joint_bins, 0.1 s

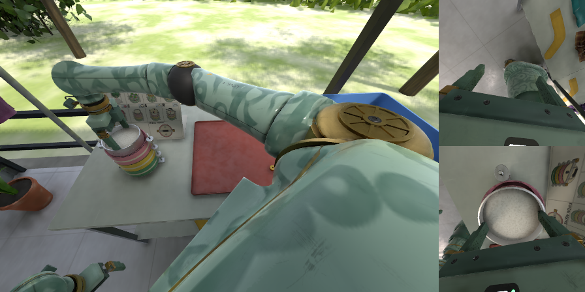R joints 91 8 -86 46 119 -107 23, 615 -100 991, 0 1 -100, 76 -65 0, 106. L joints 2 5 -9 112 56 -136 61, 343 218 769, 0 0 -100, 0 -100 0, 110. Torso joints 355. Base. Head -50 52. Camera 109 -57 1385, 40 -47 -78, -76 -65 0

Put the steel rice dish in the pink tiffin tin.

125 128 128 127 124 132 125 251 128 128 128 128 128 128 128 255 128 128 128 128 128 128
